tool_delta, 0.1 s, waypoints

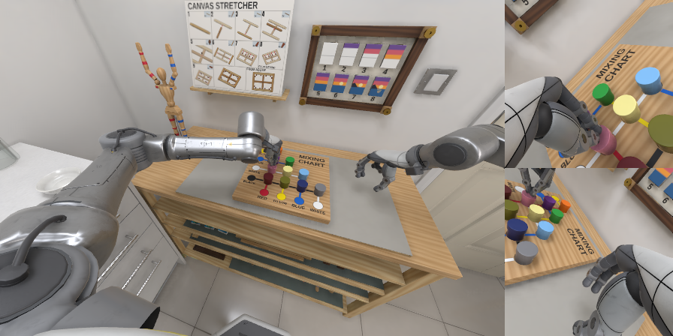R 386 415 399, -1 100 2, -30 -2 95, 50, tips 13 18 134, 26 84 135, 7 84 135, -11 43 71. L 78 448 535, 2 100 3, -61 3 -79, 0, tips 18 -46 133, 26 -55 136, 7 -53 135, -11 -46 60. Base. Camera 531, 0 67 74, 100 0 0

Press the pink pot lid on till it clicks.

R499501501500500500501t500499500i500501500m500500500r500501498 L500501514498500500500t500492498i498506498m499504498r500500501 B500500500
